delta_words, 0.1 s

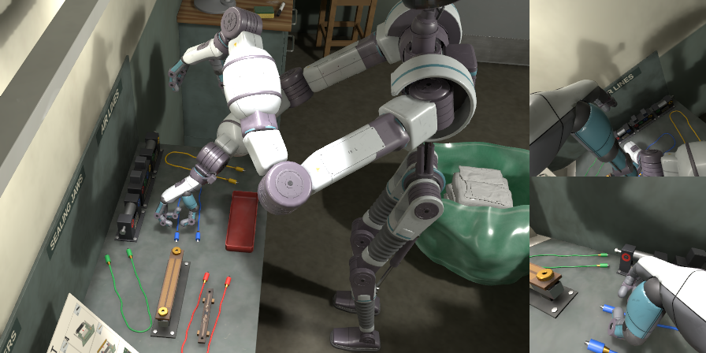R -206 1429 1277, 2 90 -44, -100 0 -4, 11, tips 24 36 133, 26 80 135, 8 54 93. L -129 981 1417, 0 100 0, 99 0 -14, 119, tips 22 14 152, 30 -130 154, 6 -130 154. Base. Camera 1464, 4 68 73, 100 -5 0

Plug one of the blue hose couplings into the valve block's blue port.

R left 1 down 19 near 11 tipaway 0 close 1t500500500i500500500m501500500 L right 0 B500500500
